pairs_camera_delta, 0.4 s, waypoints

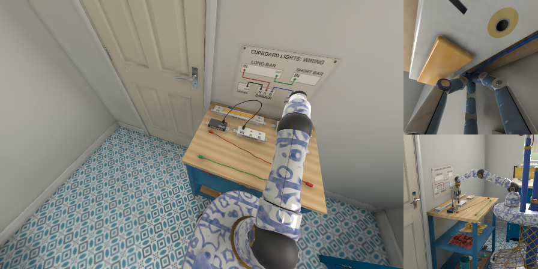R 603 -78 851, 53 40 75, 11 -91 40, 0, tips 0 -5 146, 9 5 146, -8 5 147. Base. Camera 660, 0 -60 -80

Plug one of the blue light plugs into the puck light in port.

position x=+41 y=+14 z=-10 rotation rx=+0.6 ry=+0.7 rz=+0.1 grip=-1 thumb thumb_x=+0 thumb_y=+2 thumb_z=-1 index index_x=-2 index_y=-1 index_z=-1 middle middle_x=+3 middle_y=-2 middle_z=-2 | base forward=+0 left=+0 turn_left=+0.0
